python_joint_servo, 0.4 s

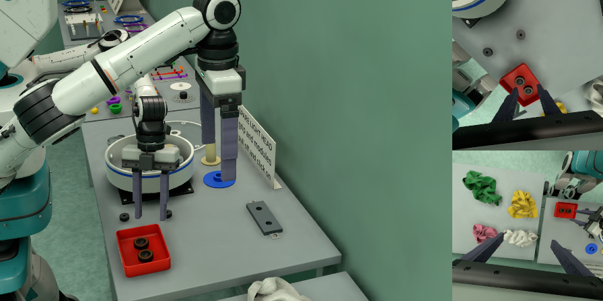R joints 145 43 -126 57 -61 115 -172, 462 -423 403, 0 0 -100, 0 100 0, 128. L joints 104 -1 -103 88 -67 65 149, 368 -132 100, -10 -23 -97, 91 -41 0, 50. Torso joints 364. Camera 246 -1251 866, 24 85 -47, 96 -27 0
right.servo_j([2.532, 0.759, -2.193, 1.000, -1.070, 2.011, -3.002])
right.gripper.move(0.128)
left.servo_j([1.822, -0.011, -1.802, 1.540, -1.178, 1.131, 2.603])
left.gripper.move(0.050)
torso.move(0.364)

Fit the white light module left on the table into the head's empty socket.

left.servo_j([1.905, 0.227, -1.833, 1.670, -1.161, 1.135, 2.775])
